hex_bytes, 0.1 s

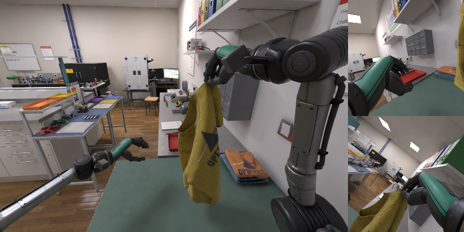R 100 61 385, -22 71 67, -23 -71 67, 0, tips 16 48 121, 22 59 125, 4 57 123, -12 54 122, -27 56 109. L -129 379 500, 72 60 35, -19 65 -73, 36, tips 15 -22 124, 21 -72 125, 4 -73 125, -12 -73 121, -27 -74 109. Base. Head -5 22. Camera 1502, 0 38 92, 100 0 0

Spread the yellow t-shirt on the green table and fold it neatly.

800800800800800800FFF80080080080080080080080080080080080080080080089C8177CD811878759A06800800800800800800800800800800800800800800800800800800800800
